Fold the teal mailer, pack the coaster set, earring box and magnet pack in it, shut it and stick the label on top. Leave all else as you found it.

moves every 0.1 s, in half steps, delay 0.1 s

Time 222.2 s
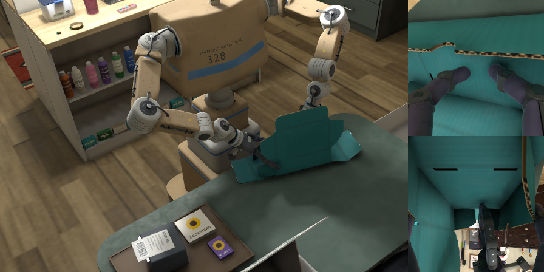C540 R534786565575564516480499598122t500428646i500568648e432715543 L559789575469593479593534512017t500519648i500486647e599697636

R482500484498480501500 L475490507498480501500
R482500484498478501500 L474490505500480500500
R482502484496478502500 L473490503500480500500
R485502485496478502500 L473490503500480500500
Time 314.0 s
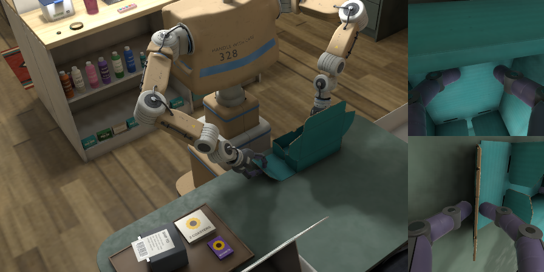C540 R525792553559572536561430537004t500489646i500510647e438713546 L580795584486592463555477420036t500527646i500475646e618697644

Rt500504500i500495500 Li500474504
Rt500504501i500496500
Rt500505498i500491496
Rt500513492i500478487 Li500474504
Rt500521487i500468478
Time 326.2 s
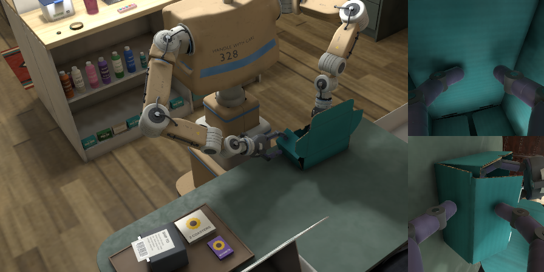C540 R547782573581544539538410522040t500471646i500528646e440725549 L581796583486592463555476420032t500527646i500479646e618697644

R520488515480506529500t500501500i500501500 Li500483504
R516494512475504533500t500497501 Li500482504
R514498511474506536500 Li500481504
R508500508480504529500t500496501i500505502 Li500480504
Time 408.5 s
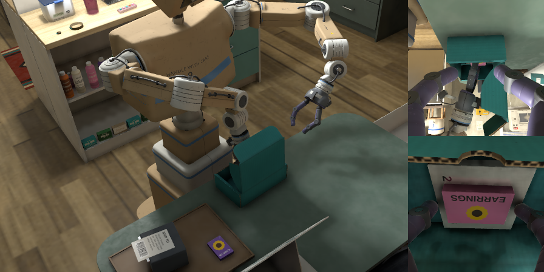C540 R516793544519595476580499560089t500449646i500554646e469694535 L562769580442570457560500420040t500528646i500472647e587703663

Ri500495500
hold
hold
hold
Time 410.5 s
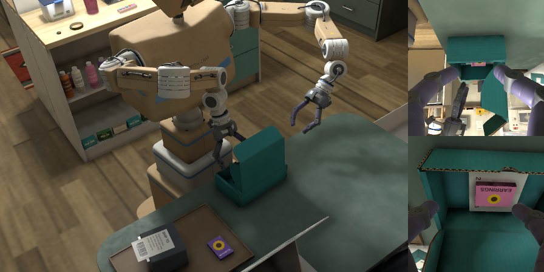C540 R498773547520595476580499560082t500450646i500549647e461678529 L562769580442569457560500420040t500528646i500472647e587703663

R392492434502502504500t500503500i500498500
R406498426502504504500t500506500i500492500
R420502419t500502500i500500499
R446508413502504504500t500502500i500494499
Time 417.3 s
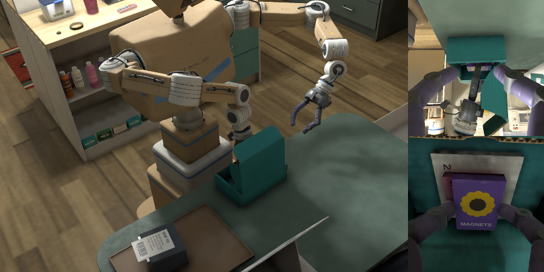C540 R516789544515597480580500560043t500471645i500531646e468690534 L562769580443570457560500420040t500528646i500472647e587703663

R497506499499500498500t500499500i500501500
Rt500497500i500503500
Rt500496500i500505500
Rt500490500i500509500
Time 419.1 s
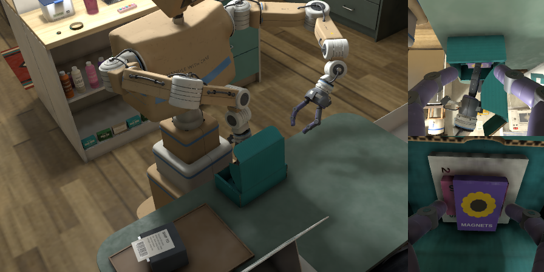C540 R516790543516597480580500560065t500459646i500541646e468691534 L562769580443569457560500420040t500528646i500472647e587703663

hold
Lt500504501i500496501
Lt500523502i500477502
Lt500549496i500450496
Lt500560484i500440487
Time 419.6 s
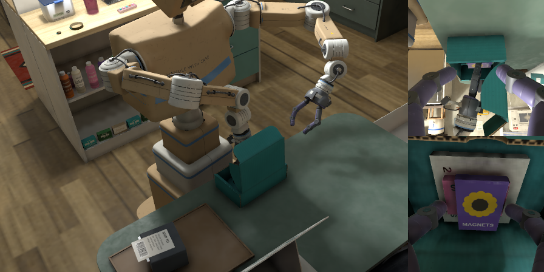C540 R516790543516597480580500560065t500459646i500541646e468691534 L562769580443570457560500420067t500543648i500460649e587703663

Lt500548479i500449481
Lt500527483i500469483
hold
hold
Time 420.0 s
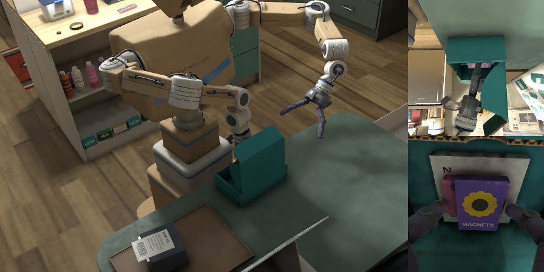C540 R516790543516597480580500560065t500459646i500541646e468691534 L562769580443570457560500420126t500594633i500401631e587703663

Lt500504495
Lt500501498
R489476509 L486514493t500499501i500502502
R475436527 L469544479t500495504i500508506
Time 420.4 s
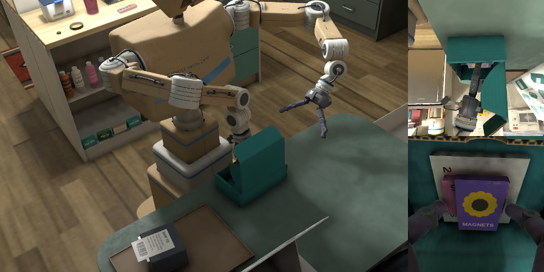C540 R515789543516597480580500560065t500459646i500541646e467690533 L562769580443570457560500420126t500601627i500398629e587704662

R459412540t500502500i500496500 L455564468t500498501i500503502
R442410552500496500500t500507499i500490499 L449570464t500492506i500513509
R439412545501482497500t500503500i500495500 L446566463499500498500t500498502i500501500
R449410523503460492500t500512498i500484498 L440554459t500495503i500503502
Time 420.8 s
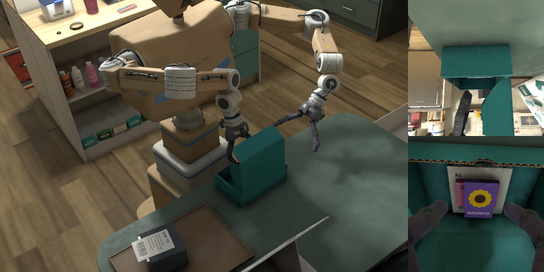C540 R506772552518596480578499563055t500463646i500535646e462676531 L553783573442569457560501420126t500595631i500406636e584713654

R461406500503440488500t500502500i500498500e407436443 L436540454t500501500i500498497e478530451
R467404486504428485500t500507499i500491499e382450432 L437524456t500497502i500501500e481520454
R474404481505422482500t500499501i500504501e362472426 L440512459t500501500i500499498
R480406476508420479500e353498430 L442504458t500497502i500503502
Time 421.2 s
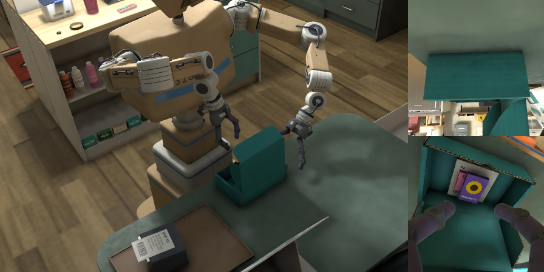C540 R499752552534594494542491590041t500470645i500527645e438665518 L540791563442570457560500420126t500593633i500407635e580718644

R497420464516426477500t500500501i500499501e364526440 L456500469t500501499i500499499
R518436448527432473500t500505499i500492499 L476498486
R542458431539444470500t500503500i500497500 L495498498t500502499
R561476420549454467500t500510498i500488497
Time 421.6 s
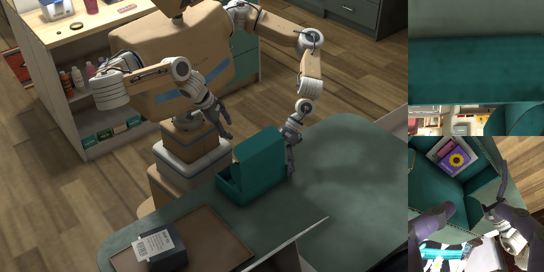C540 R500738546544587523494477597040t500471646i500527646e418671509 L533792558443570457560500420126t500594633i500407634e578719640

R571502423544464472500t500500501i500503501
R576534444525480482500
R568552476511492491500i500506502
R545552504
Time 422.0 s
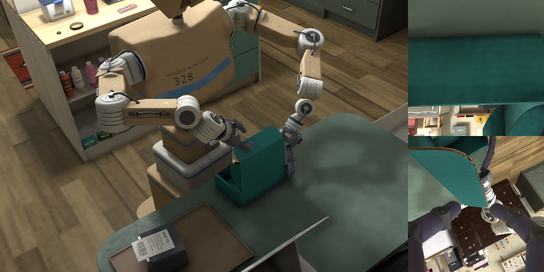C540 R516739530547565559463454581036t500473646i500526646e428686507 L533792558443570457560500420126t500595632i500406634e578719640

R521540513
R507518510
hold
hold
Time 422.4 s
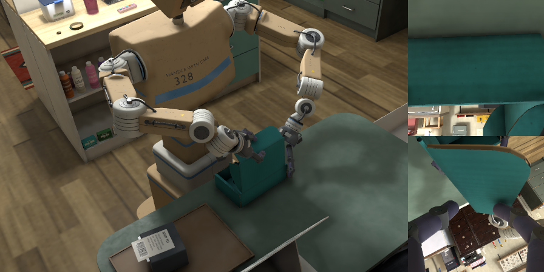C540 R521746532548564560462454580038t500473646i500527647e431690507 L533792558443570457560500420126t500595632i500406634e578719640

hold
hold
Ri500501500
R500498504 L499496503
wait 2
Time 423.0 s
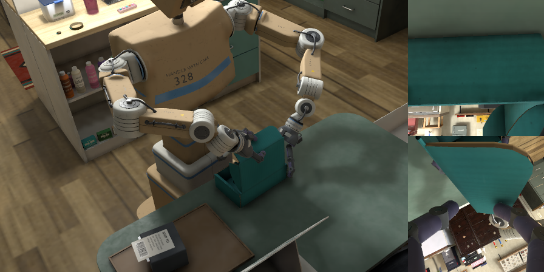C540 R521747532548564559462454580038t500473646i500527647e431690507 L533792558443570457560500420126t500595632i500406634e578719640

hold
L499496503t500498501i500502501
L502494504t500494504i500507505
L502492504t500495504i500505503
hold
L502494504t500497503i500506504
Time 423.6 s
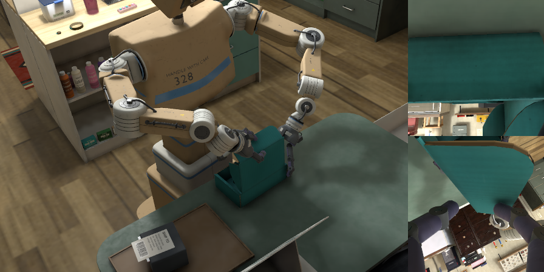C540 R521747532548564559462454580038t500473646i500527647e431690507 L533791558443570457560500420126t500590636i500411637e579719640

R495500504503500501500t500497500i500503500 L502494504t500496503i500504503
R484512518517502503500 L502492504t500495503i500504503
R473526534528506505500t500495500i500507500 Lt500495504i500504503
R470532540518500501500t500494500i500509500 L501494502t500496503i500505503
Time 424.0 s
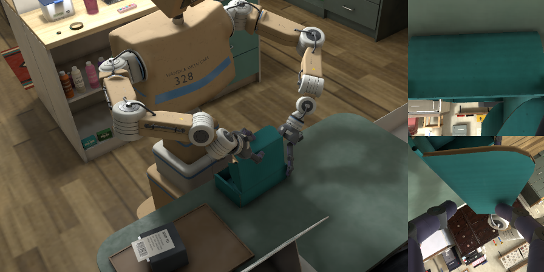C540 R519749534548560564464447577043t500470646i500529647e430692507 L534790559443570457560500420126t500585639i500415640e579718641

R468532541501494497500i500509500 L499492503t500491505i500501500
R470534542484490494500t500493500i500511500 L499494503t500496501i500508503
R472536541471488493500t500493499i500509499e487490501 Lt500497501i500508504
R472538541461488491500t500492499i500508499 Lt500499500i500509504
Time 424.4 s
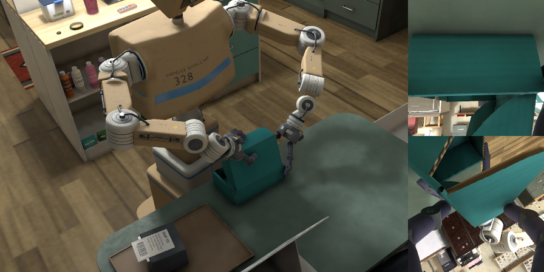C540 R512757544546563563458453578065t500461646i500543646e424697505 L534790559443570457560500420126t500579643i500420642e579718641

R473538538456490489500
R480530529463494490500t500497500i500504500 Lt500497501i500508503
R490514513t500506500i500492500 Lt500489505i500515507
Rt500509500i500488500 Lt500488506i500517507
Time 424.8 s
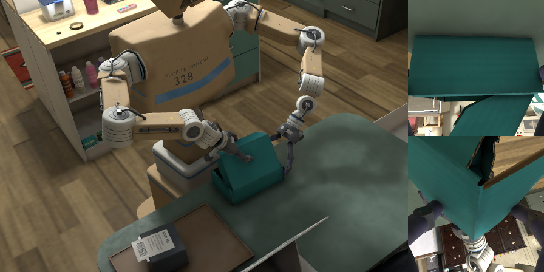C540 R509764549548573548452476585075t500456645i500548646e422695504 L534790559443570457560500420126t500577644i500425645e579718641

Ri500487500 Lt500487506i500518507
R498498501500500500500i500490500 L498498501t500486505i500519506
Rt500508500i500492500 Lt500485505i500520506
Rt500508500i500493500 Lt500491502i500516503
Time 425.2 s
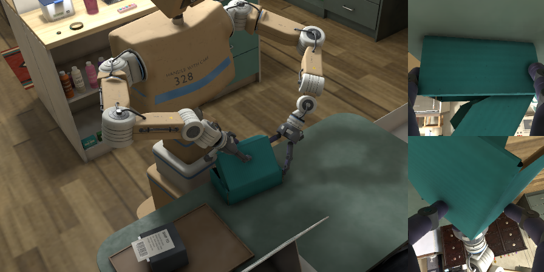C540 R508764548548574548453476585060t500462646i500538646e422695504 L534790559443570457560500420112t500564650i500436650e579718641

Rt500508500i500493500 Lt500493501i500515502
Rt500508499i500493499 Lt500494501i500516502
Ri500492499 Lt500494500i500515501
Rt500507499 Lt500492499i500515499
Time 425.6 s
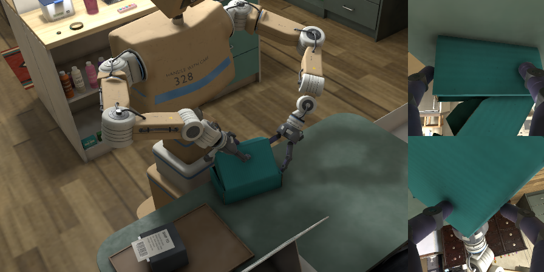C540 R508764548548574548453476585051t500467646i500534646e422695504 L534790559443570457560500420093t500557651i500447651e579718641

R498500505497500499500i500494499 Lt500493498i500513498
R497510512487498495500i500494500 Lt500513496i500480495
R495520518473496488500t500503500i500497500 L501496502t500516496i500472494
R494526516461498482500t500499500i500499500 Li500475495
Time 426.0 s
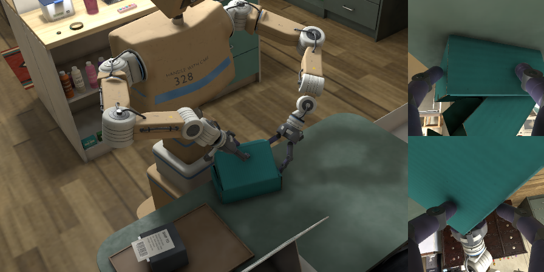C540 R508766550551576541450487586042t500471645i500531646e422696504 L535790559443570457560500420105t500562647i500441648e579718641

R495524509456502480500t500496500i500502500 L499498503i500492498
R499520503454504476500t500493501i500504501 Li500501500
R502516499456504476500t500499501i500499501
R503512497461504476500t500503500i500495500
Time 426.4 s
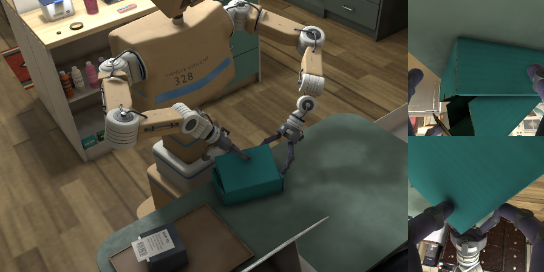C540 R508771551564575515453523585051t500466646i500534647e424699505 L535790559443570457560500420116t500566646i500433646e579718641

R503508497465506476500t500508499i500490498e505540502
R500504496479504483500i500491498e499524503
R499500498t500506499i500492499
Rt500505499i500493499
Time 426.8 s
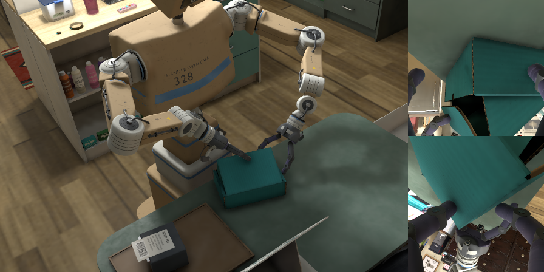C540 R509772549573569502458542581041t500471646i500529646e425704505 L535790559443570457560500420116t500566646i500434646e579718641

Rt500505499i500493499
Ri500495499
Rt500502500i500497500 L502498499498502501500t500505500i500495500
Ri500499500 L512498488499520498500
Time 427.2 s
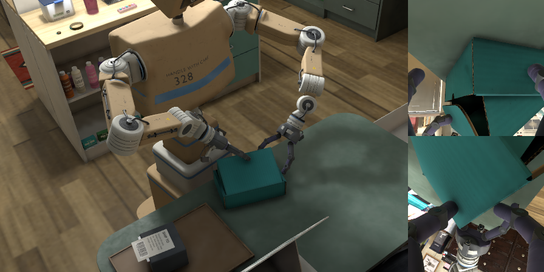C540 R509773549573569502459542581039t500472646i500527646e425704505 L535790559442569457560500420118t500567646i500433646e579718641

Rt500501500 L526496475503538497500
Rt500501500i500499500 L531494466503542497500t500507499i500494499
Ri500499500 L527494468503538497500t500504500i500497500
Ri500499500 L525494467500530496500t500510496i500490496
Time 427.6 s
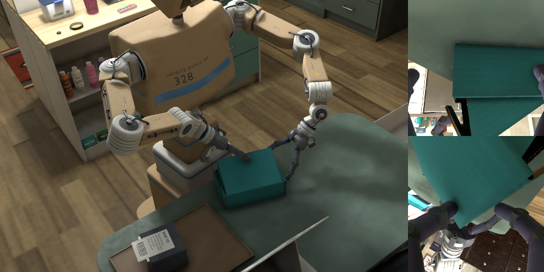C540 R509773549573569502459542581040t500472646i500528646e425704505 L541790553433571476535501406126t500576645i500425646e567712620

Ri500500501 L520492467499522494500t500502499i500497499
Rt500500499 L513496470499512494500t500513492i500488492
Rt500499500 L503498472499506494500t500503498i500497498
Ri500500499 L487500480500502496500t500510493i500489493
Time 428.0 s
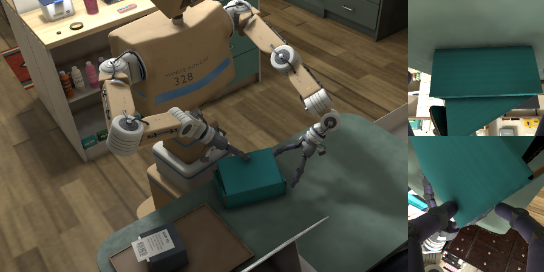C540 R509773549573569502459542581040t500472646i500529647e425704505 L544789547434573483524500403126t500584641i500418642e553717609

L471500484501498497500t500499500i500499500e489504496
Rt500501500 L458500488t500504496i500495496e507476497
Rt500501500 L449498490t500501499i500499499e512468497
L448494492e505478496
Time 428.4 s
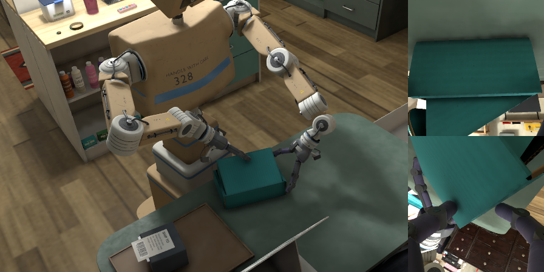C540 R509773549573568502459542581041t500471646i500529646e425704505 L536790542435574484524500403126t500588637i500413638e550716607

L452494495t500497503i500503503e498486495
L471494500499500498500i500499500e496492495
R501498502498500501500 L490492502t500499501i500503502e497498499
L500492504t500497501i500508504e500500500
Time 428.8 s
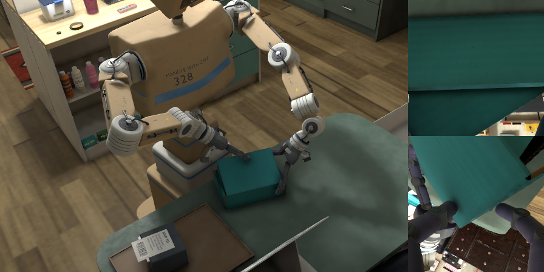C540 R509773549573569502459542581042t500471646i500530646e425704505 L530789540435575484524500403126t500586639i500413639e550713606

L502492505t500493504i500514507e501502502
L502492505t500490505i500517507
Lt500494503i500510504
Lt500494502i500510503
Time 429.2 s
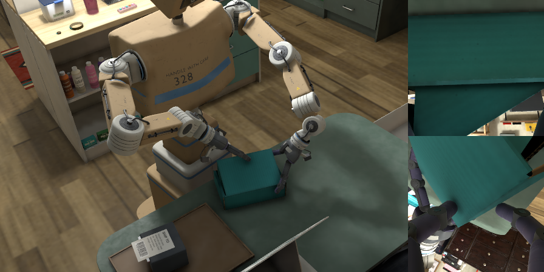C540 R509773549573569502459542581042t500471646i500530646e425703505 L530789541435575484524500403126t500580642i500424644e551712607

Lt500495502i500509503
L500496504t500485506i500518507
Lt500484507i500519507
Li500520507
hold
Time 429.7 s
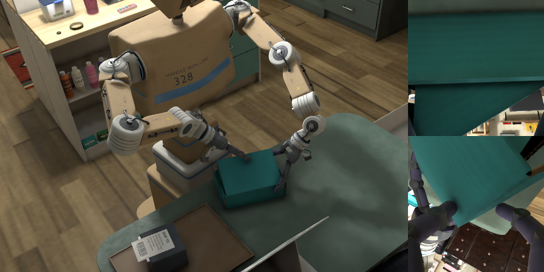C540 R509773549573569502459542581042t500471646i500530646e425703505 L531788540435575484524500403126t500576644i500425645e551712607

R499496503501502502500
R503492501499514507500t500499500
R507488497496526511500i500500501
R509490491489530505500t500498500
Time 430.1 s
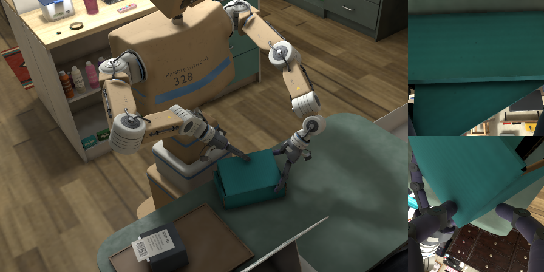C540 R509772549570571497463541583043t500471646i500530646e434698508 L531788540436575484524500403126t500577644i500425645e551712607

R509494485481526497500t500501500i500499500
R506500484475520489500t500505499i500492498
R505504487472512486500t500507499i500490498
R504502494480506489500
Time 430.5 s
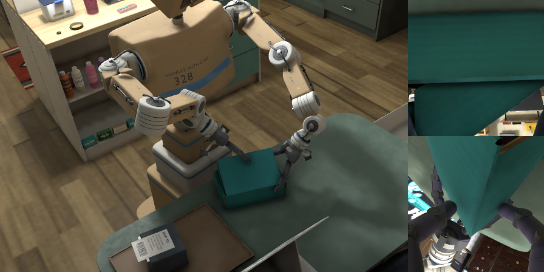C540 R510772546571566476478552582041t500473646i500530646e452695517 L531788540436575484524500403126t500577644i500425645e551712607

hold
Rt500496501i500501501
Rt500494501
R499498503498500501500t500495501i500502502
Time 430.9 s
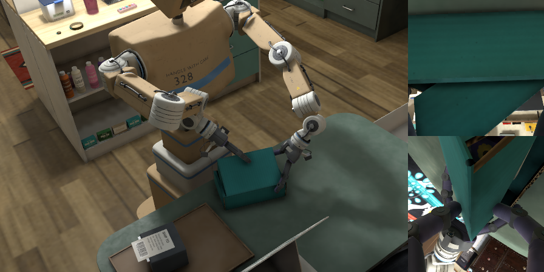C540 R511772545573562472481558580037t500474646i500527646e455696520 L531788540436575484524500403126t500577644i500425645e551712607

R499498503t500498500
R497502503495500498500t500503499i500497499
R494516511489498496500t500507499i500490498e558500557 Lt500486505i500522506
R496520515484498494500e603488614
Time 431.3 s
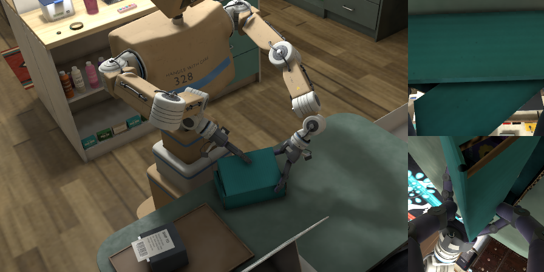C540 R511773545573561471482559578041t500472646i500529647e460696524 L531788540436575484524500403126t500577644i500425645e551712607

R499516513t500506499i500491498e582490601
R498512510497502499500e534494546
R492512506511504506500t500507498i500492498e474474466
R494502507524506509500e436456421 L495500504
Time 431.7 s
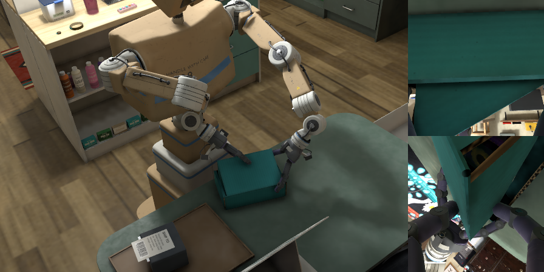C540 R511777547575559469482563575036t500474646i500526646e468693534 L531788541435575483524499403126t500577644i500427645e551712606

R496492511531506510500t500505499i500491498e418468410
R498488514535504511500e409488414
R498490516540504511500
R498490516542504512500i500494499
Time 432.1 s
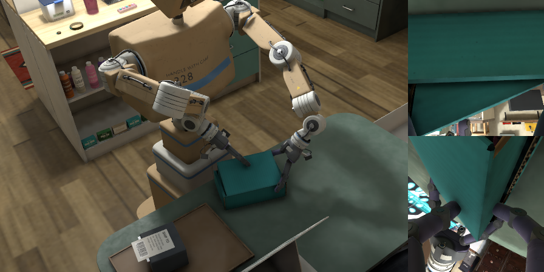C540 R510777548568570479483544588033t500474646i500524646e453689519 L531788541436575483524499403126t500577644i500426645e551711607

R498490514544504511500i500498500 Lt500492504i500513505
R499494512545500508500i500498500 Lt500499500i500502501
R498500510544498506500t500501500i500505501 Lt500501500i500499501
R497502508542498505500i500505501 Lt500502499i500498500
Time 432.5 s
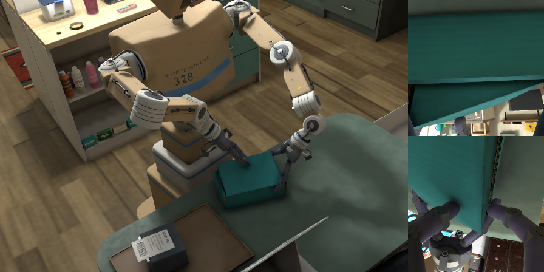C540 R510776550563578500483513598029t500474646i500520645e438690510 L531788541436575483524499403126t500579643i500423644e552712607

R499502507529498502500 Lt500505497i500495498
Lt500514489i500488491
Rt500504500 Lt500514489i500487490
R499496503500500500500t500505500 L498496505500500500500t500507495i500489491
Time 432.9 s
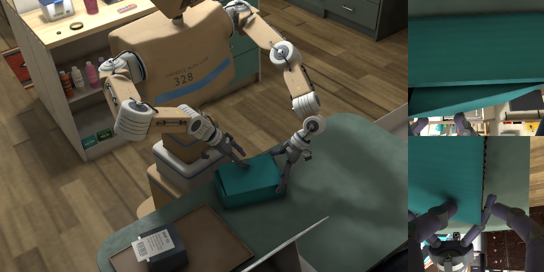C540 R510776551562578513483497598036t500472646i500525646e433693507 L531789540435574483524499403126t500589636i500413639e551712607

Lt500499501i500497497
Li500502501
R501498502t500499500 Lt500497502i500502502
hold
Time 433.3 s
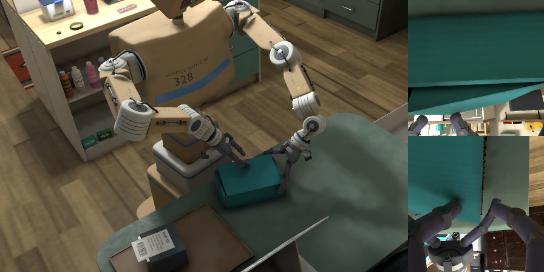C540 R510776550562578513483497598032t500476646i500525646e433693507 L531789541435574483524499403126t500591635i500409635e552712607

hold
R499498503503500501500t500499500 L499496507
R500502504507500501500 L498496510
R500506504513500501500 L497496508503498501500
R498512505516500502500 L501492506
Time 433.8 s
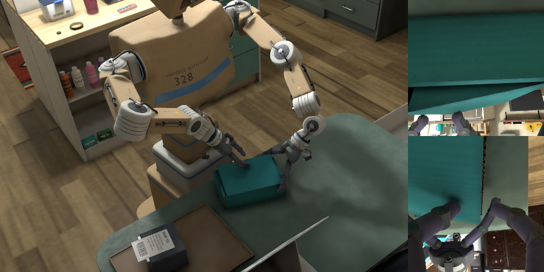C540 R510777551561577516483493598034t500474646i500525646e431694507 L531789541435574483524499403126t500591635i500410636e552711607

R497514503513500501500 L515476509500500500500
R497514503509500500500 L528460514i500502501
R499512503504500500500 L535454519t500499501
R500510504 L531454526t500496503i500504503
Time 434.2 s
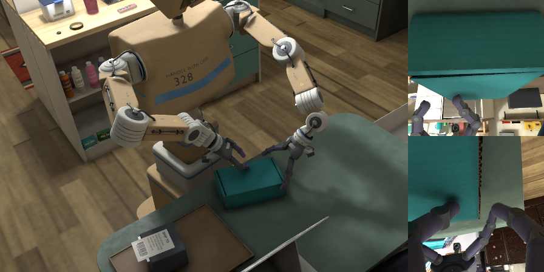C540 R510780551561576522483485597034t500474646i500525646e429697506 L534784542435575483525500403126t500591636i500410636e555708608

Rt500501499 L525454532t500498502i500505503
L522456539t500496503i500504503
R499502503 L517458543t500499501i500502501
L512460543t500495503i500507504
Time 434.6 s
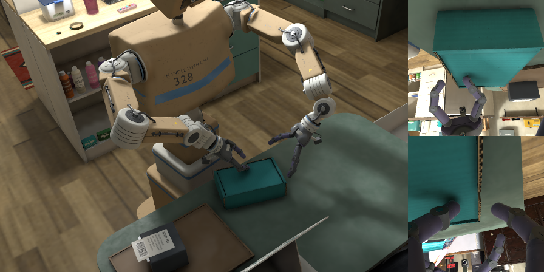C540 R510781551561576522483485597034t500474646i500525646e429699506 L540775548436575483525499403126t500587638i500415639e564699615

L507472530t500498501i500502501
Rt500500501 Lt500494503i500508504
Lt500498501i500501501
Lt500495502i500507503
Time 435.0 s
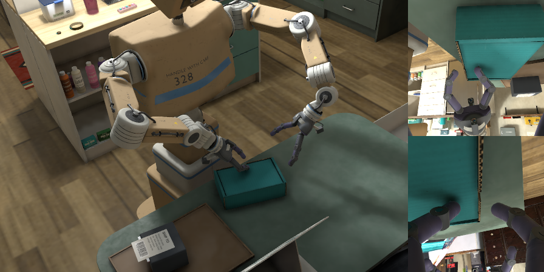C540 R510781551561576522483485597033t500475645i500525646e429699506 L542770554435574483525499403126t500583641i500419642e569693621

L499498503t500502499i500496498
R498498505 Li500496498
R498494505 Lt500503499
R499492503
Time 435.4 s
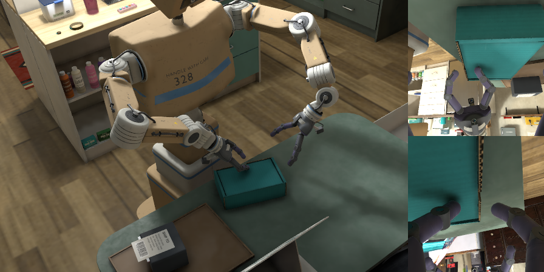C540 R510781552561576522483485597034t500474646i500525646e429698506 L542770553435574484524500403126t500583641i500418642e569693620

R501488502
R498486501
R498486501
R497478499
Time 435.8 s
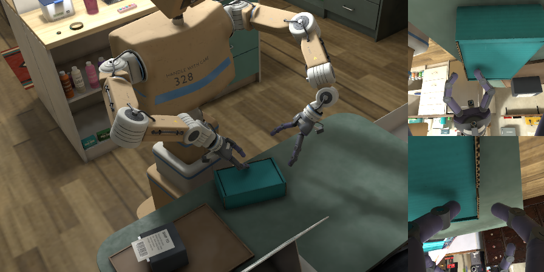C540 R510779551561576523483485597033t500475646i500525646e428697506 L542770553435574484524500403126t500583641i500417641e569693620

R488468492504502498500t500502500i500499500 L498500501t500503498i500497498
R459464468514512496500t500501500 L492508486499502498500
R432466441523520492500t500501500e374498484 L483516472500502496500t500504497i500495497
R413468423528524490500 L478520466502502495500t500503498
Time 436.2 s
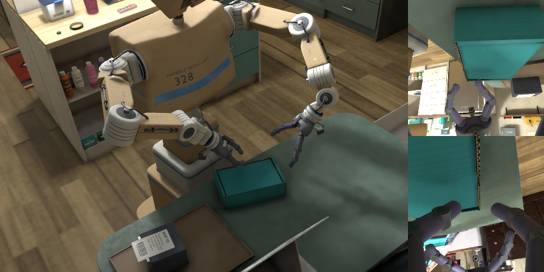C540 R504773547564573524489479597032t500476646i500524646e413695503 L542772551435575484523500403126t500586639i500415640e566695616

R408470416530526489500t500501500 L479522468502500495500t500503498i500496498
R409476414528524490500 L478524475500500496500i500498498
R414484409526522490500 L478526479500500496500
R417490403525522493500i500499501 L476528485500500496500
